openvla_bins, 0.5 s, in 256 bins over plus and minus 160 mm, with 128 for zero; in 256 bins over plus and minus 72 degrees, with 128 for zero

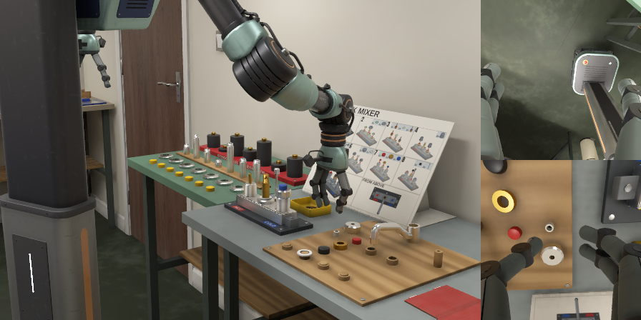R 221 106 1451, 0 97 24, -54 -20 82, 41, tips 0 -29 146, 12 28 146, -12 29 147. L -474 -245 1864, 0 97 24, 87 12 -48, 126, tips 0 75 145, 12 -74 147, -12 -74 147. Base. Camera 531, 0 -97 -24

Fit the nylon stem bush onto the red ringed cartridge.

138 159 124 128 128 128 81 128 128 128 128 128 128 128 128 128 128 128 128 128 128 128 255 128 128 128 128 128 128 128 128 128 128 128 128
